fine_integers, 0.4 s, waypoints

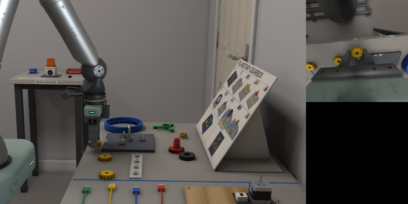R 324 171 32, 0 0 -100, 1 100 0, 40. Base. Camera 480 -973 422, 2 97 -22, 100 -1 2
32419,17084,3162,127,31394,57,4048,0,0,0

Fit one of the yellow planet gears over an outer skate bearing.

36484,22031,8162,3507,31236,-65,3049,5,50,0
